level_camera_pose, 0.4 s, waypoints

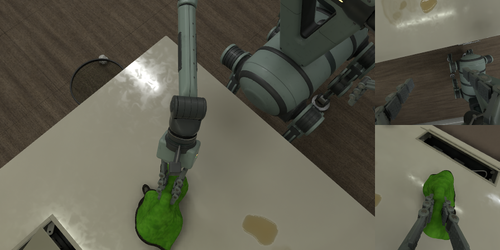R -47 905 191, -20 81 -56, -93 2 36, 16. L 402 742 312, 0 100 0, -70 0 71, 116. Camera 1009, 0 93 38, 100 0 0
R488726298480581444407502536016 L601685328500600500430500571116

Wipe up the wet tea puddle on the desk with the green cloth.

R512726292488580441403504525008 L601686328
